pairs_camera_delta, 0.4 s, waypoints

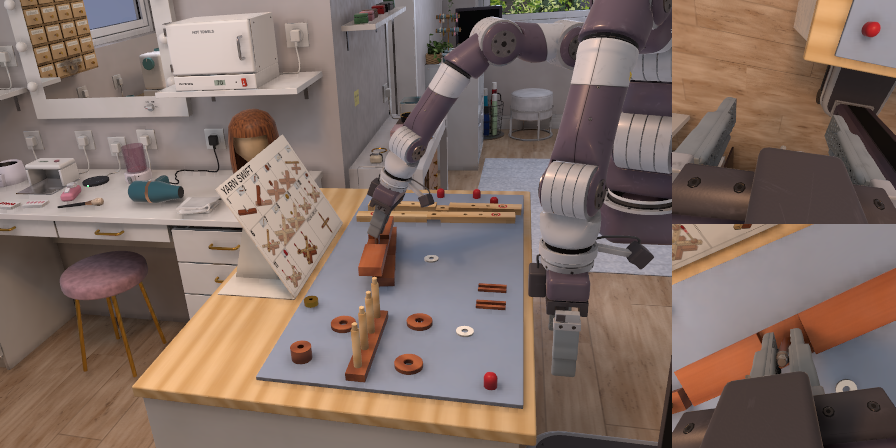R 94 12 1444, -27 81 52, 43 -39 82, 15. L 306 162 845, 9 91 40, 26 -41 87, 94. Base. Camera 703, -8 -91 -40

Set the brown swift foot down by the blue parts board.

R: position x=+131 y=+28 z=-51 rotation rx=+0.1 ry=-0.1 rz=-1.0 grip=-15 | L: position x=+0 y=+0 z=+0 rotation rx=-0.1 ry=+0.0 rz=+0.1 | base forward=+0 left=+0 turn_left=+0.0
